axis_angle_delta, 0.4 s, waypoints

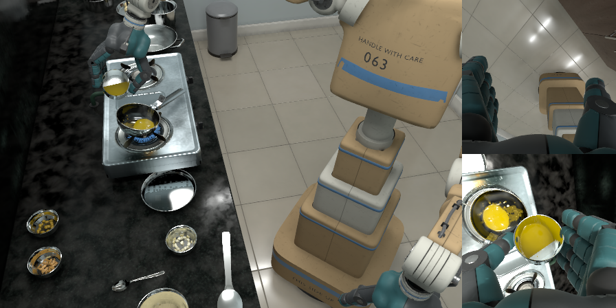R 495 -689 287, 39 -23 -89, 46 -79 40, 73, tips 0 -52 180, 43 47 184, 14 47 184, -14 47 184, -43 47 184. L 652 241 110, 0 0 -100, 0 -100 0, 156, tips 0 97 180, 43 -93 183, 14 -93 183, -14 -93 183, -43 -93 183. Camera 1120 142 1008, -57 -38 -73, -56 83 0

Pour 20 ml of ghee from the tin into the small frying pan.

right position: 0.0 0.0 0.0; rotation: -0.52 0.85 0.06 0.1; gripper: 5.8; thumb: 0.0 1.2 -0.1; index: 0.0 -0.6 0.0; middle: 0.0 -0.6 -0.1; ring: 0.0 -0.6 0.0; little: 0.0 -0.6 0.0
left position: 0.0 0.0 0.0; rotation: -0.72 -0.66 0.20 0.1
